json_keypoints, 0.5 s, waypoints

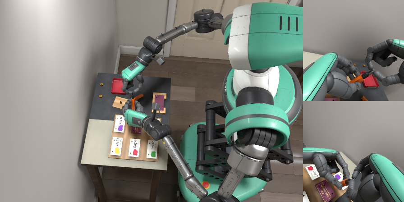R 503 -26 852, -7 44 -90, 83 53 20, 0, tips 20 34 106, 19 55 109, 7 45 63, -10 43 56, -22 42 51. L 498 0 820, 15 -87 -46, -98 -17 0, 9, tips 16 -33 125, 25 -57 126, 7 -57 126, -10 -42 57, -20 -38 54. Base. Camera 381 687 1988, 3 -52 -85, -99 -11 4
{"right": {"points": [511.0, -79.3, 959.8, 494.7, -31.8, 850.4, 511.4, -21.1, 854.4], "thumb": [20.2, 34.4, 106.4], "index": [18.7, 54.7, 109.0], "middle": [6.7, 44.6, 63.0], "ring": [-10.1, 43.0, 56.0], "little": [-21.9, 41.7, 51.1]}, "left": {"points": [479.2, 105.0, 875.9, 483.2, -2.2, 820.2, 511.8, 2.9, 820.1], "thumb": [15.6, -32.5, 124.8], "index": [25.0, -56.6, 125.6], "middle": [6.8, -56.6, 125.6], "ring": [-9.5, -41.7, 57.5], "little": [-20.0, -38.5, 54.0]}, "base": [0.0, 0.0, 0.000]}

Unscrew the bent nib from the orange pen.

{"right": {"points": [511.3, -79.1, 960.4, 491.5, -33.7, 850.1, 515.3, -18.6, 855.9], "thumb": [18.1, 29.2, 106.3], "index": [17.7, 64.6, 108.0], "middle": [6.7, 43.0, 71.6], "ring": [-10.0, 40.7, 62.5], "little": [-21.7, 39.2, 56.5]}, "left": {"points": [478.9, 105.4, 876.4, 487.3, -1.0, 820.7, 507.0, 2.5, 820.6], "thumb": [21.3, -74.7, 102.7], "index": [19.0, -35.3, 114.9], "middle": [4.4, -35.0, 113.0], "ring": [-9.6, -41.6, 57.4], "little": [-19.3, -38.5, 54.5]}, "base": [-0.2, 0.3, 0.000]}
